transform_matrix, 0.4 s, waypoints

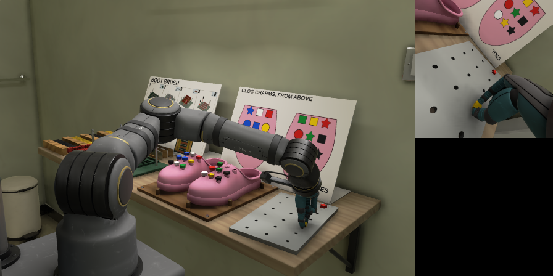R 533 -132 13, 0 0 -100, 99 13 0, 4, tips 13 26 104, 13 48 106, 6 36 60. Base. Camera -238 -530 420, 71 67 -24, 69 -72 3
matrix: -0.133 0.991 0.003 0.533 0.991 0.133 0.004 -0.132 0.004 0.004 -1.000 0.013; gripper: 0.004; thumb: 0.013 0.026 0.104; index: 0.013 0.048 0.106; middle: 0.006 0.036 0.060
base: 0.000 0.000 0.000

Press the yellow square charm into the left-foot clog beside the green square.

matrix: -0.133 0.991 -0.003 0.532 0.991 0.133 0.003 -0.132 0.004 -0.003 -1.000 0.016; gripper: 0.000; thumb: 0.014 0.034 0.102; index: 0.015 0.038 0.103; middle: 0.006 0.037 0.055
